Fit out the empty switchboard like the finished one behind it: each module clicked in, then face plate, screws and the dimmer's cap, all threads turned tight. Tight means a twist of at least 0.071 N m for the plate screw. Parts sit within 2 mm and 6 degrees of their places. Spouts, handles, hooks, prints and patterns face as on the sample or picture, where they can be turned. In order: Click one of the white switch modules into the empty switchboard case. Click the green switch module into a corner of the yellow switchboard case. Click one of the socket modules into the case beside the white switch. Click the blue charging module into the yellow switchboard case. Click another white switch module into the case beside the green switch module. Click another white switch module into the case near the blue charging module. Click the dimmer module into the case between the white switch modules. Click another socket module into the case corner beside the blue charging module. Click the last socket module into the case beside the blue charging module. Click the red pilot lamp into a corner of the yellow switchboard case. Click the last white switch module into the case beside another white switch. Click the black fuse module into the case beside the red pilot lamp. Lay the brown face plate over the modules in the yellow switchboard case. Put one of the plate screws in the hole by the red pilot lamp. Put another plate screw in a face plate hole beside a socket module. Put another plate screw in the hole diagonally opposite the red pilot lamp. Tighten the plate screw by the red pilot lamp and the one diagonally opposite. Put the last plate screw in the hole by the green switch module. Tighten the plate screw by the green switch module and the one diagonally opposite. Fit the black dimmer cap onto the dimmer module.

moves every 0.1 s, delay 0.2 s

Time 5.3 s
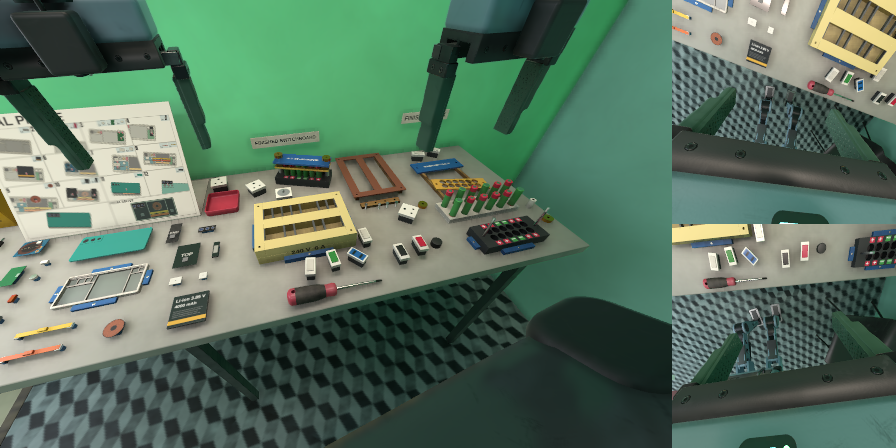C545 R539532320500600501592500538110e607485283 L447534313500600500592500539110e407498249 E478545

hold
E510500
E536499
E569499
E599498
E613498
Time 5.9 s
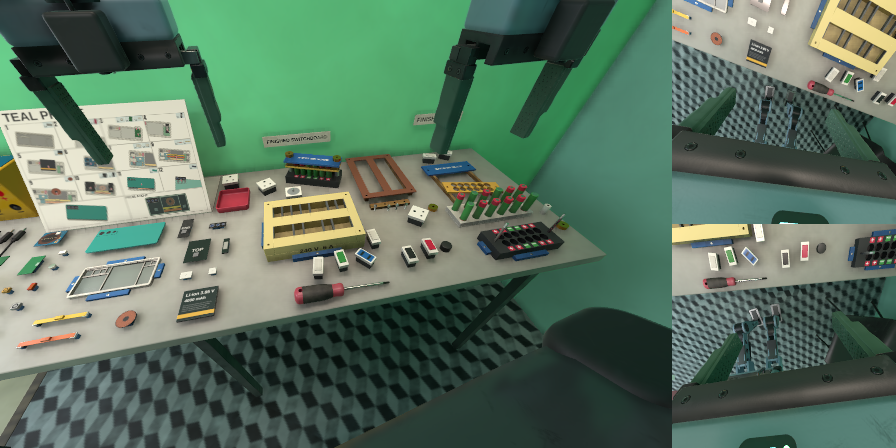C545 R550532315500600501596500527110e613485270 L458534318500600500596500527110e410498260 E485545

E608498
E583498
hold
hold
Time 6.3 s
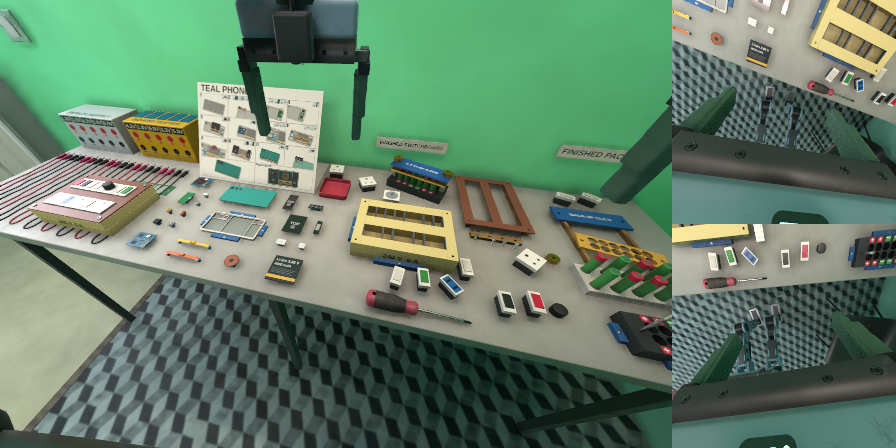C544 R582532285500600501598500482110e619485216 L501534328501600500598500482110e433498297 E511544

hold
hold
hold
hold
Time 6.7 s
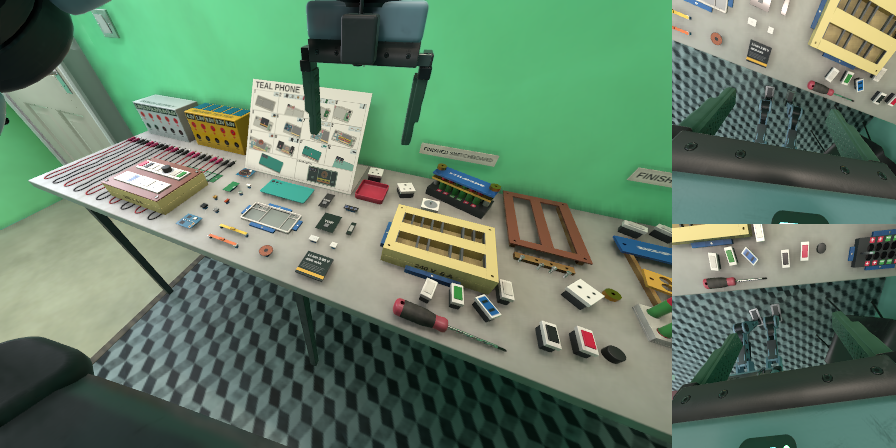C544 R586532278500600501597500475110e618485208 L508534328501600500597500475110e438498302 E515544

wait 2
R502500499
R505500498
R509499496501501500500
R513499494502502500500e504503488
R516500492502502500500e504503485
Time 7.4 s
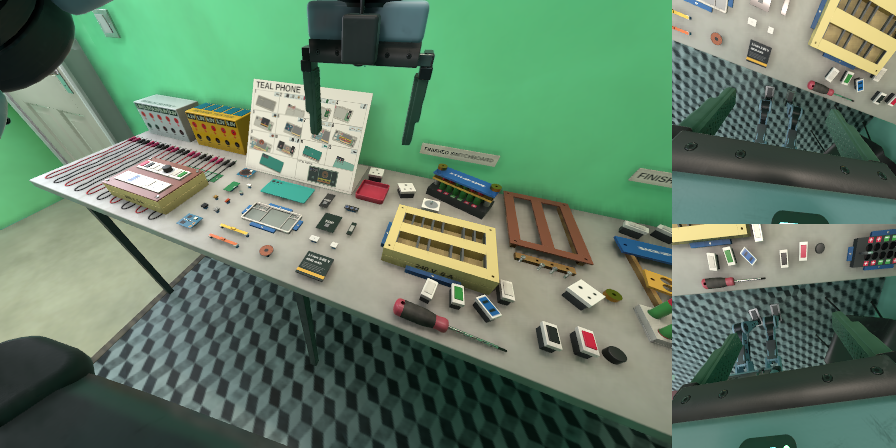C544 R588532277500600501597500474110e619486206 L508534328501600500597499475110e438498302 E515544

R519500490501502501500e506506483
R522501489501502501500e508509481
R524502487502502501500e509512479
R525504485502502502500e510514477
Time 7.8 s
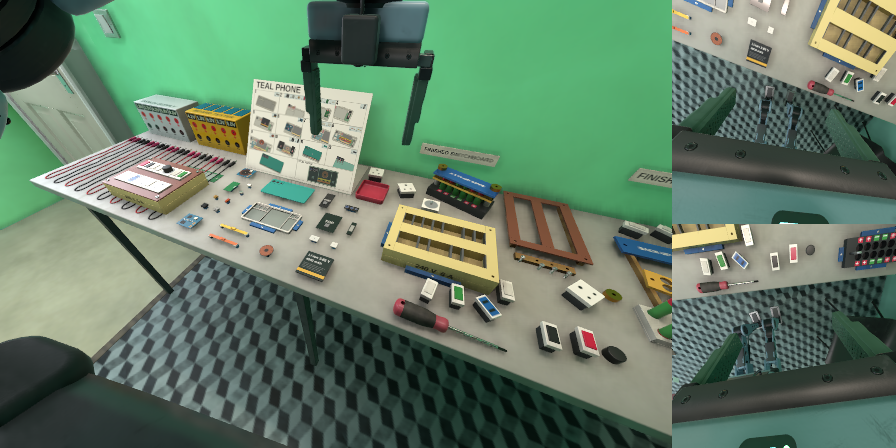C544 R596532273499600504596502471110e621489199 L508534328501600500597499475110e438498302 E515544

R525506483502502503500e511517476
R525509482502501503500e512521476
R524512482502500503500e512524477
R522515483502499504500e512527478
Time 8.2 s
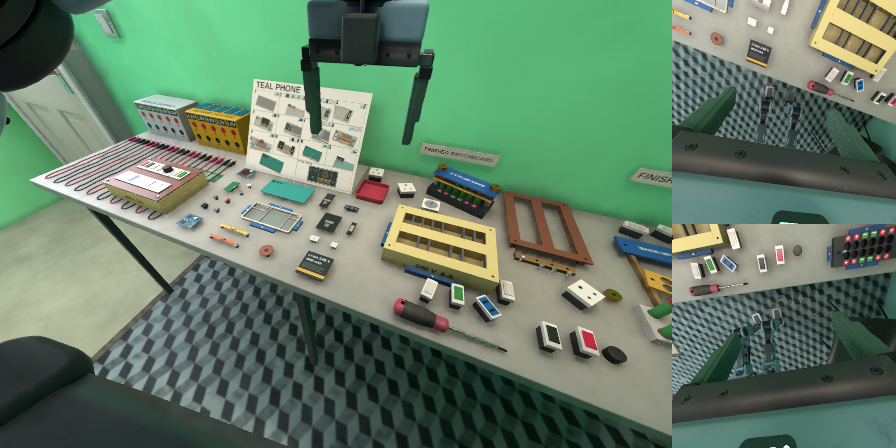C544 R608534266495600507595507469110e626497188 L508534328501600500597499475110e438498302 E515544

R519518484502498505500e512529480
R515521486502496505500e513533483
R511523489502495505500e513535488
R507526492502493506500e512537492
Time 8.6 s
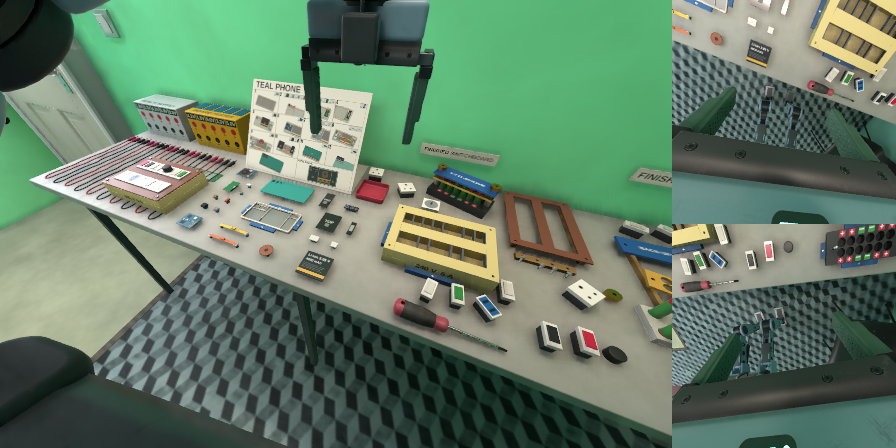C544 R616542259488599511595515472110e632510180 L508534328501600500597499475110e438498302 E515544

R503527495502491506500e511537497
R498528499502489505500e511538502
R492527503502488505500e510537508
R487526507502486504500e509534514
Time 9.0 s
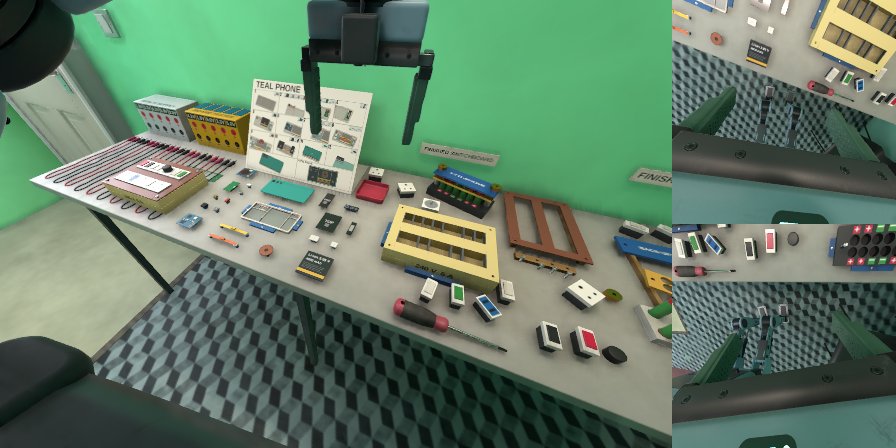C544 R618554257478597512596524485110e637527178 L508534328501600500597499475110e438498302 E515544

R484524510502484503500e509533520
R481521513502482503500e507533523
R477519515503481502500e506529528 Le500500500
R475516516503481500500e504522531
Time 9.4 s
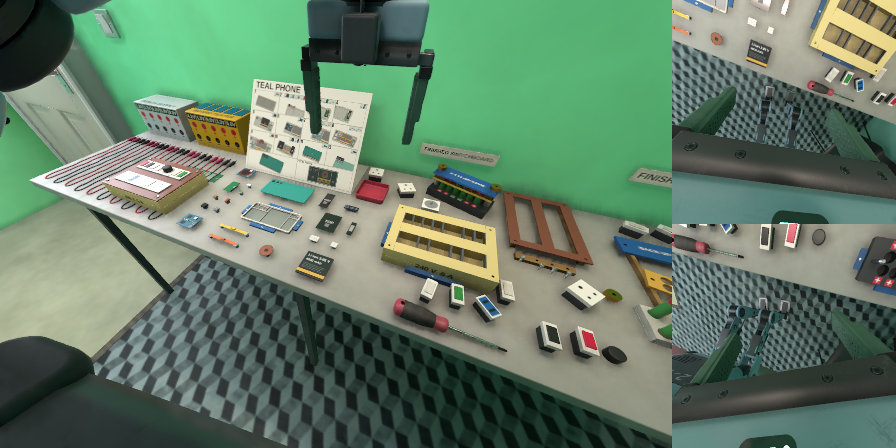C544 R611565261470595508595529508110e641542186 L508534328500600500597500475110e438498302 E515544

R472513517503479498500e503518535
R472510516503479497500e501512535
R473508515503480496500e499510536
R473505514503480495500e498506536
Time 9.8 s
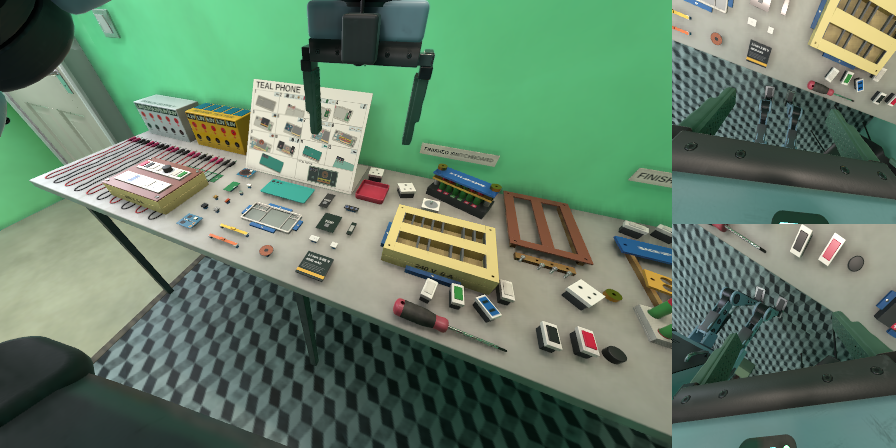C544 R600571268470595503589527537110e642549200 L508534328500600500597500475110e438498302 E515544

R474504513503481494500e496500536
R477502512503482494500e495497533
R479501510502483493500e495493530
R481500509502484493500e494491528
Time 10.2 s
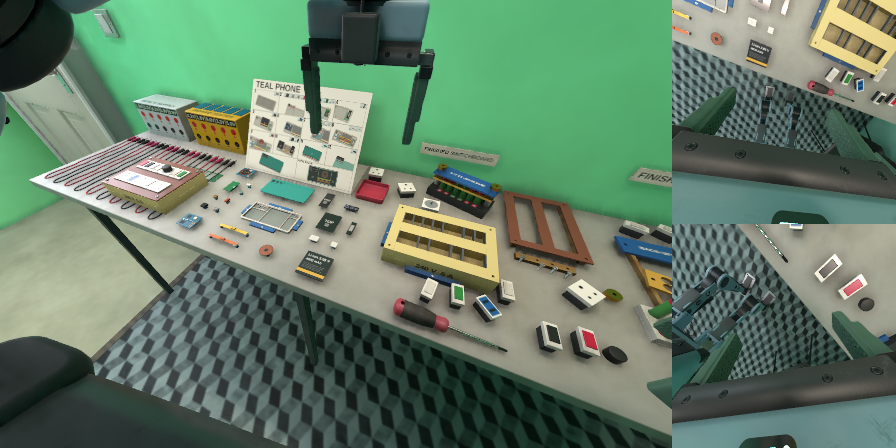C544 R589572273478597499576518562110e640550216 L508534328500600500597500475110e438498302 E515544

R483500508502485493500e493490526
R486500506502487493500e494490521
R488499505502488493500e494490519
R490498504502490494500e494490516
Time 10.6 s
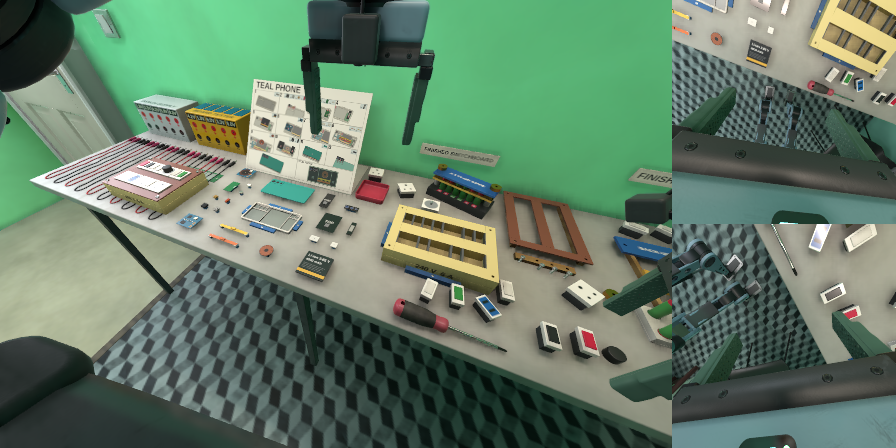C544 R582573277489599498562508578110e638546227 L508534328500600500597500475110e438498302 E515544

R492499503501492494500e495492514
R494499503501494495500e495494512
R495499502501495497500e496494508
R497499501501497498500
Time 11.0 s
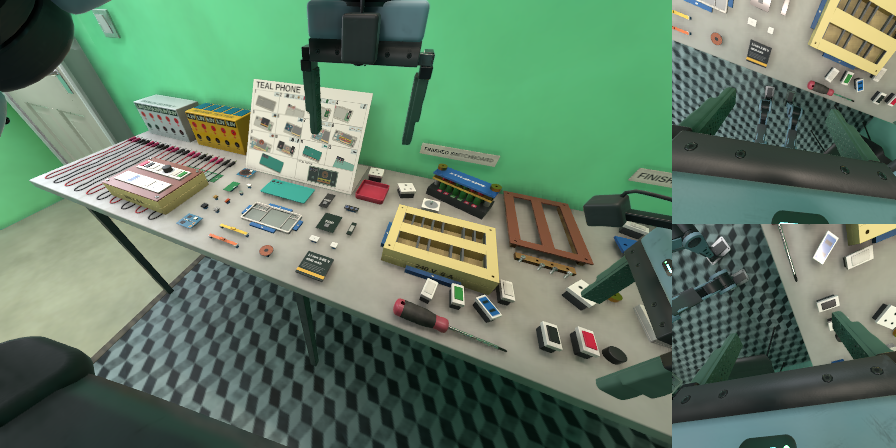C544 R578572279498600499551502586110e635542233 L508534328500600500597500475110e438498302 E515544

R499500500500498499500
hold
R500500501
hold
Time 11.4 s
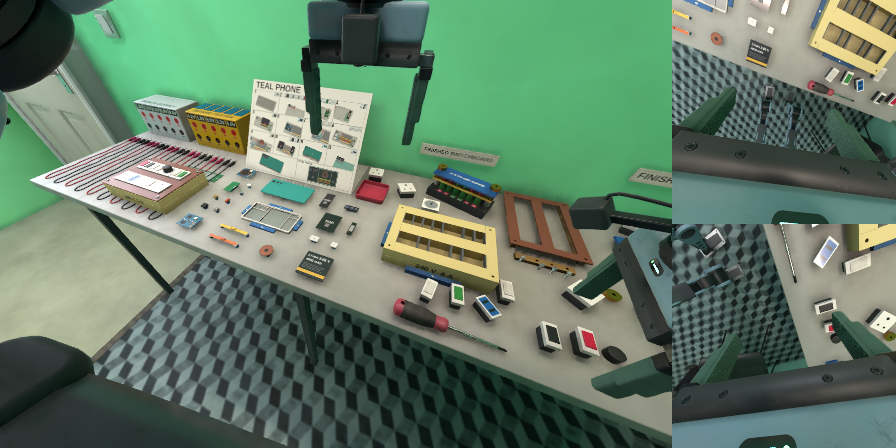C544 R577572279500600500548500588110e634541235 L508534328500600500597500475110e438498302 E515544

hold
R502505507500499500460e500497500
R504511515500498500460e499496502
R507518527500497500460e497502507
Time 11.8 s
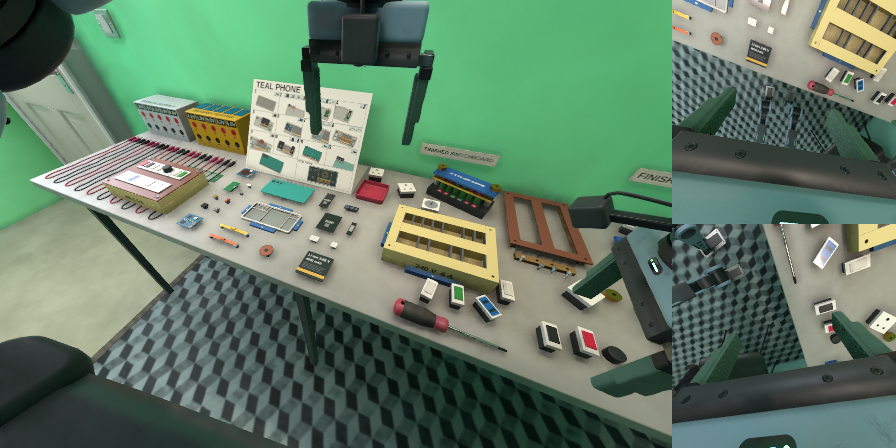C544 R577573280500600500548500588103e634541235 L508534328501600500597500475110e438498302 E515544

R510525537500496500467e494510513
R511530543501495500500e492512516
R512532545501495500500
R512530543501495500500
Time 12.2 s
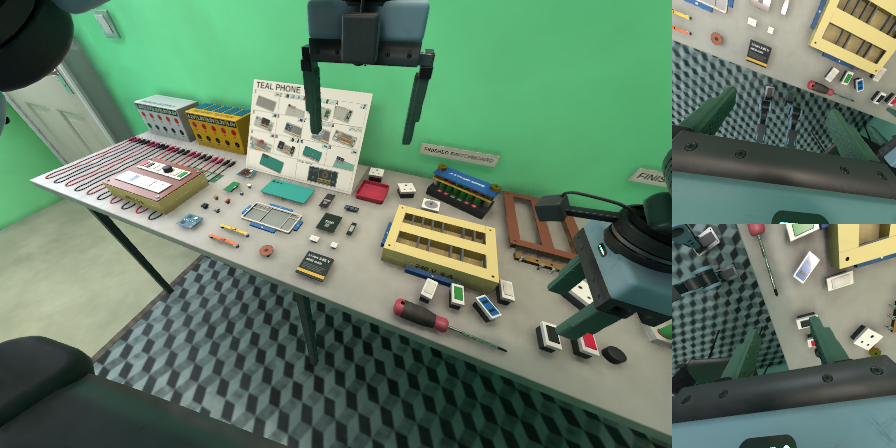C544 R581583295500600500543500590056e632544240 L508534328500600500597500475110e438498302 E515544

R511527539501495500500
R508524531501496500500
R506521522501497500500
R503515513
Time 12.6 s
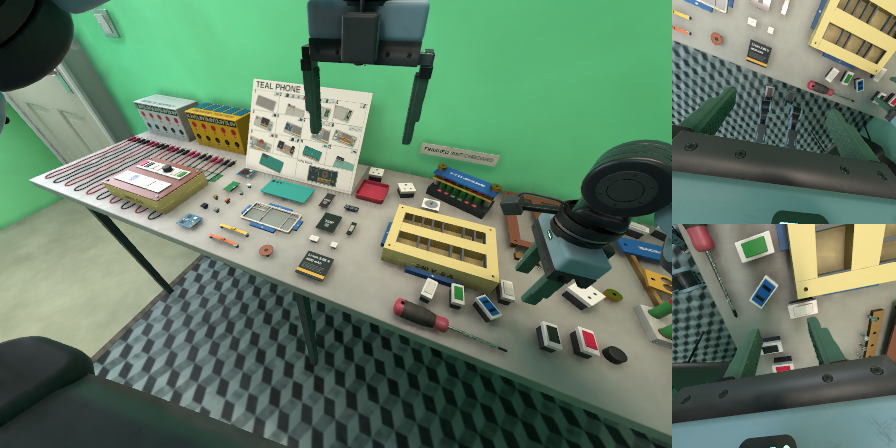C544 R586595311500600500536500593056e627549247 L508534328500600500597500475110e438498302 E515544

R501510506500499500500
R500505502
hold
hold
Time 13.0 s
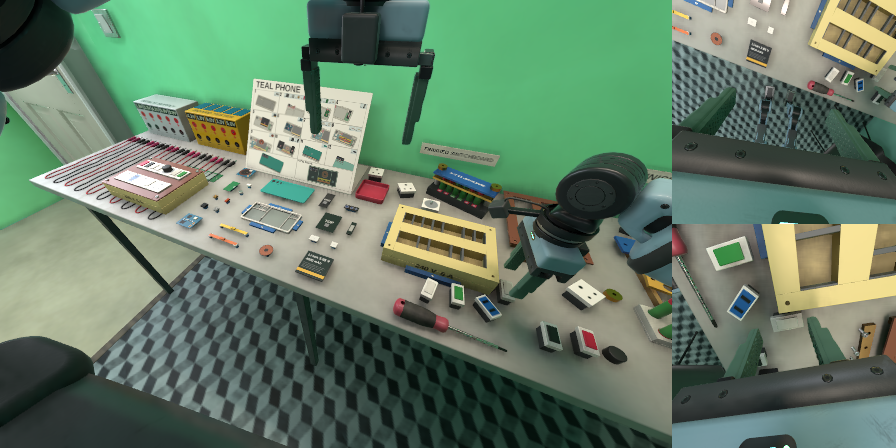C544 R587600315500600500534500594056e626551249 L508534328500600500597500475110e438498302 E515544

R503506500
R505512500500502500500
R505517500
R503517500
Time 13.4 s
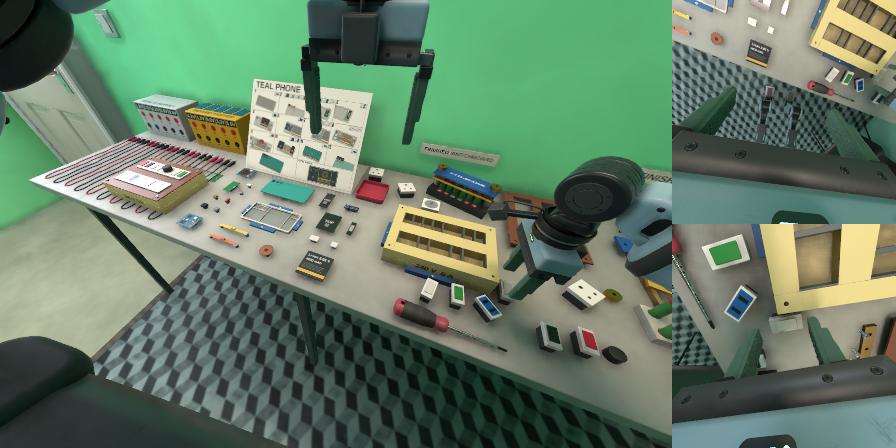C544 R588602315500600500536500593056e626552248 L508534328501600500597500475110e438498302 E515544

R502514500e501502498
R501509500
R500503500501501500500
hold
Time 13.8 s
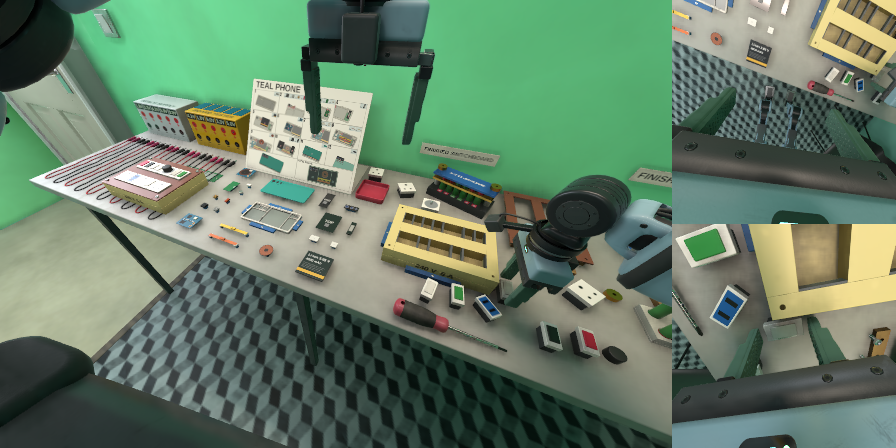C544 R589608315500600500536500593056e626554248 L508534328501600500597500475110e438498302 E515544

R500500500500500500500
hold
R499500500500500500460
R499500500500500500460
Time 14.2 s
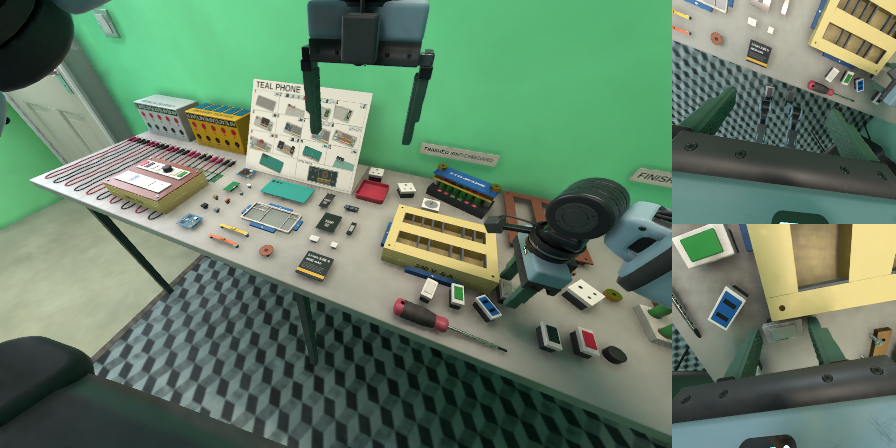C544 R589608315500600500537500593056e626554248 L508534328501600500597500475110e438498302 E515544

R500500500500500500460
R500500500500500500490
R500498500500500500490
R500491500500500500490
R500481500
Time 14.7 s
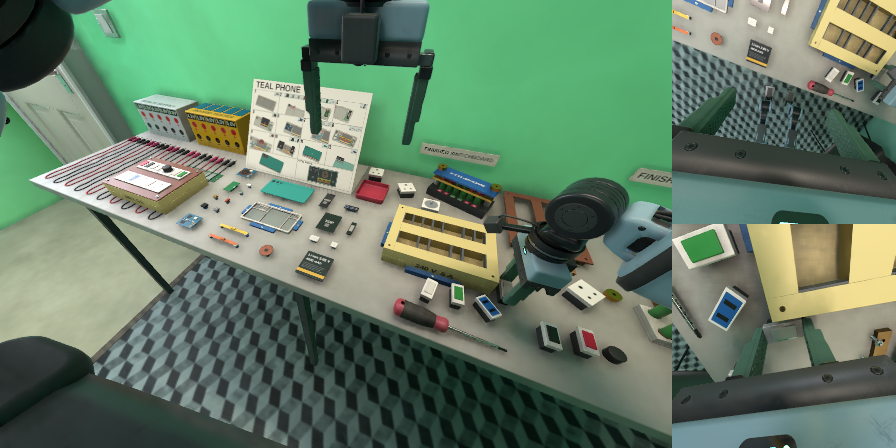C544 R589608315500600500537500593043e626554248 L508534328501600500597500475110e438498302 E515544

R500469500
R500463501
R498467503
R494475506500501499500
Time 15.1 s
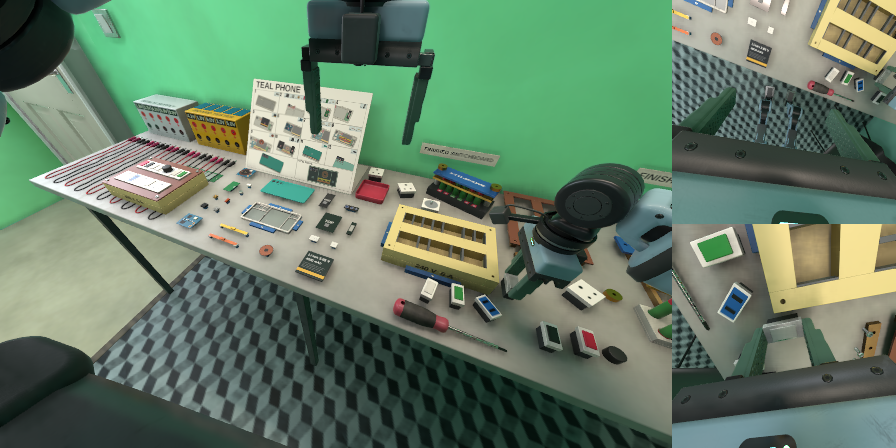C544 R589598315500600501537499593043e626549248 L508534328500600500597500475110e438498302 E515544

R485486515
R476494524500501500500e479493526
R469498531
R467499534500501500500
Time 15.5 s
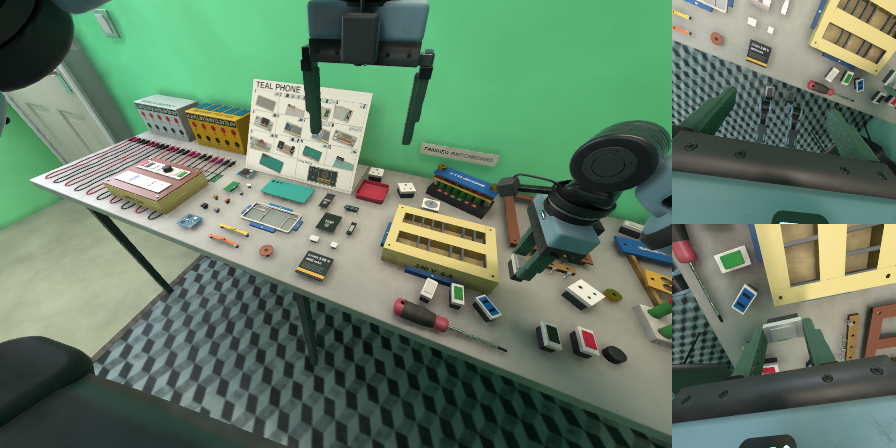C544 R584589319500600500538500593043e621546256 L508534328500600500597500475110e438498302 E515544

R471503529
R478506522
R487508512
R495508505
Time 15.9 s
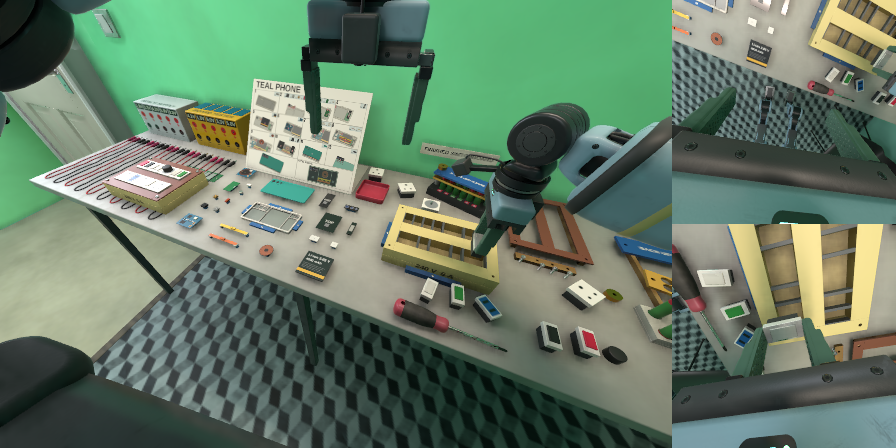C544 R571590332500600500539500592043e608546267 L508534328500600500597500475110e438498302 E515544

R499505502
R500502500
hold
R500500500
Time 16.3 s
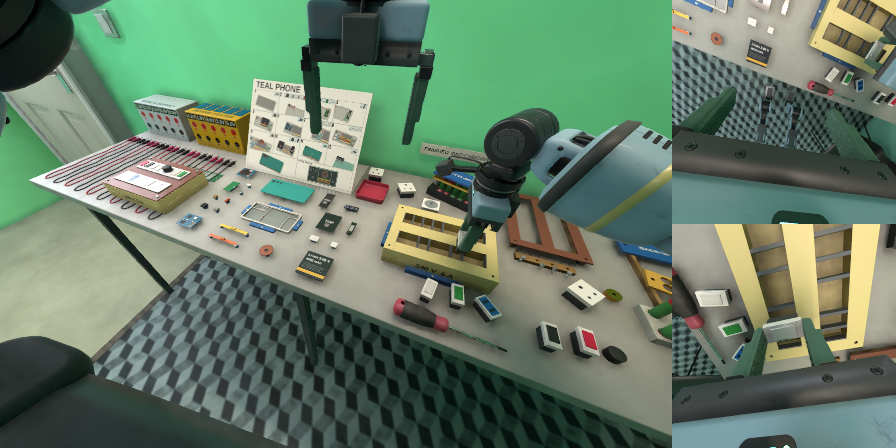C544 R569592335500600500539500592043e606547268 L508534328500600500597500475110e438498302 E515544

R500501500500501500500
R500505500
R499509499500502500500
R499510499
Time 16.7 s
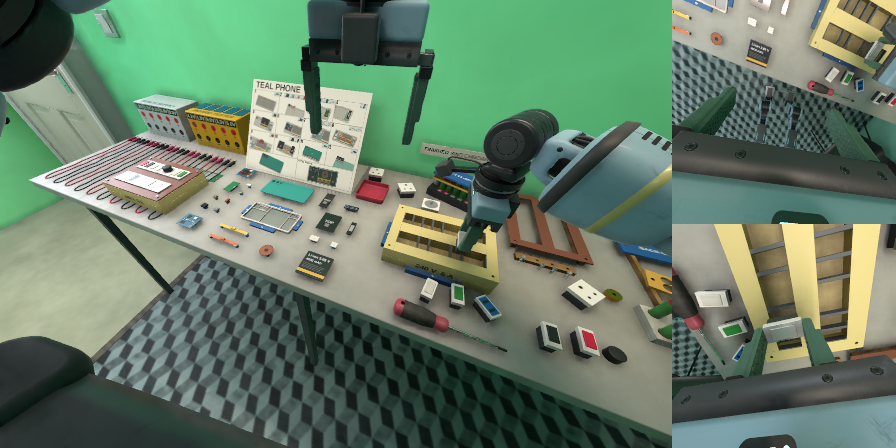C544 R569593334500600500539500592043e606547268 L508534328501600500597500475110e438498302 E515544

R500510499500501500500
R500509500
R500507500
R500504500
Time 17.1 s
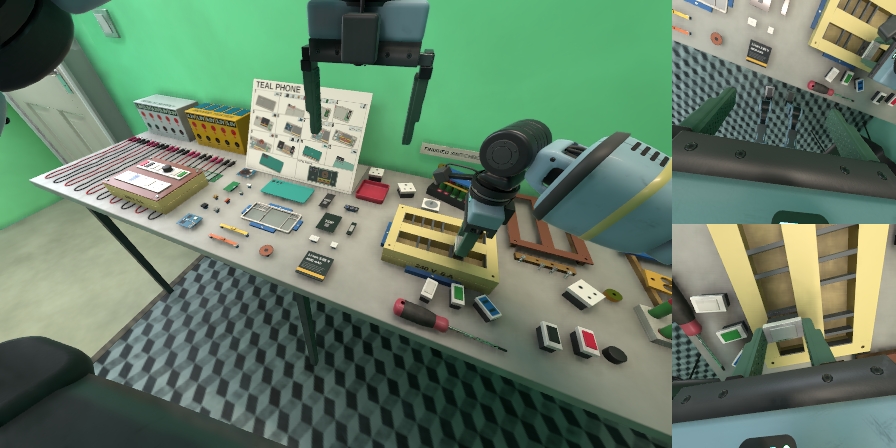C544 R569597334500600500541500591043e607550268 L508534328501600500597500475110e438498302 E515544

hold
hold
R500509500
R500516500
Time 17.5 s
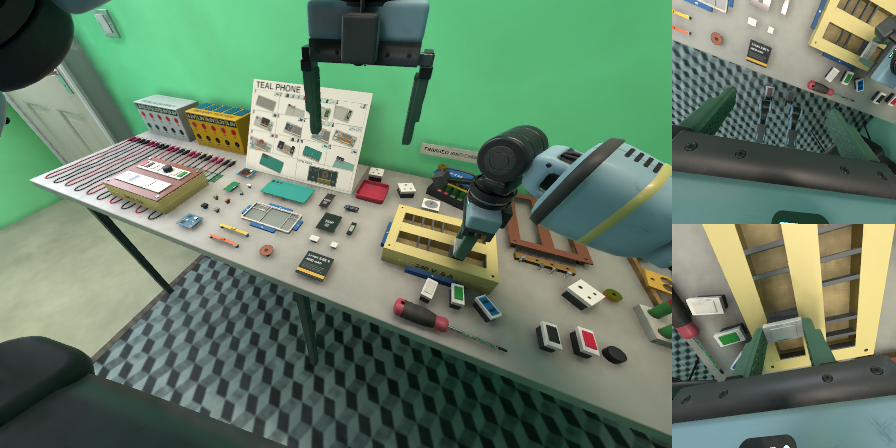C544 R569598334500600500541500591043e607550268 L508534328501600500597500475110e438498302 E515544

R500522500e500507499
R499524500
R499524500
R499527500
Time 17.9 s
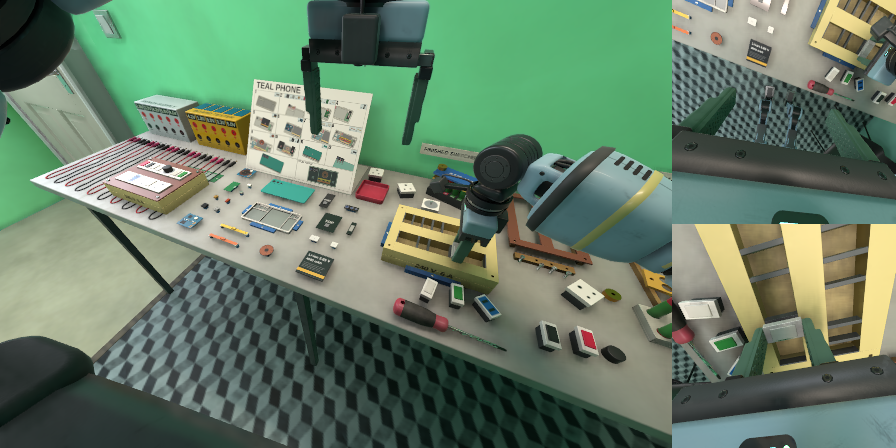C544 R569602335500600501541499591043e607551269 L508534328501600500597500475110e438498303 E515544

hold
R500527499
hold
hold
R499518500
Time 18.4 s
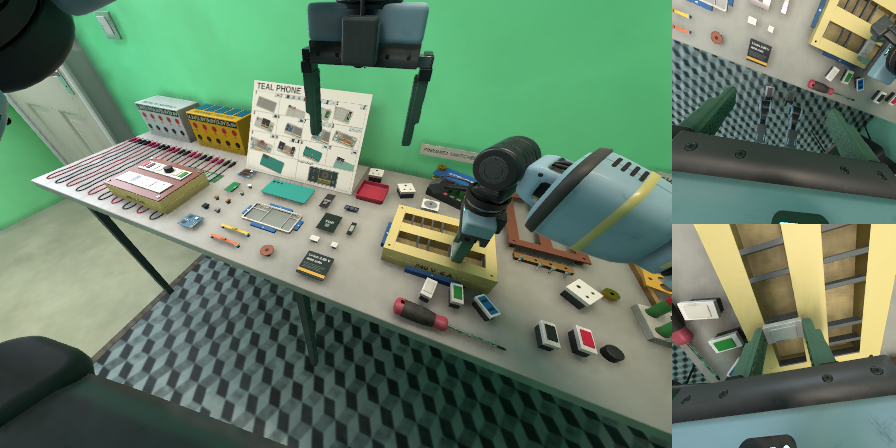C544 R569602335500600501541499591043e607552269 L508534328501600500597500475110e439498303 E515544

R499510500
R499504500
R499500500
R499499500
hold
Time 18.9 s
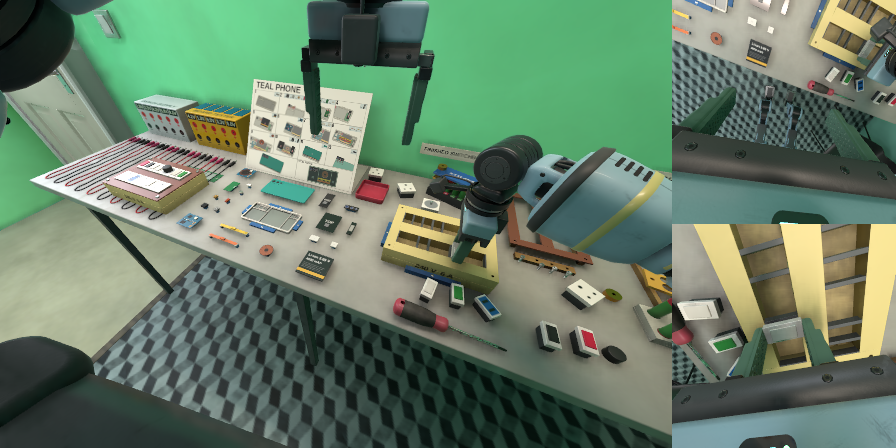C544 R569602334500600501541499591043e607551268 L508534328500600500597500475110e438498302 E515544

hold
R500499499499500500512
hold
hold
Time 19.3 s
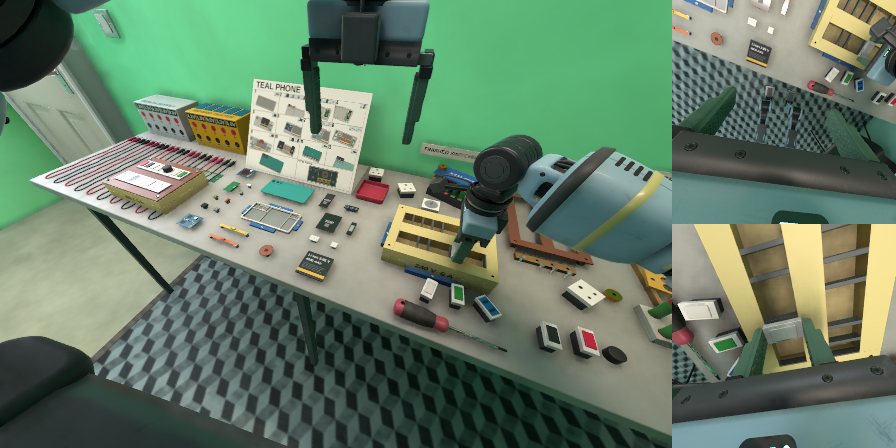C544 R569602334500600501541499591044e607551268 L508534328501600500597500475110e438498302 E515544

R500500500
R500496499
R499489498
R497485490500499500500
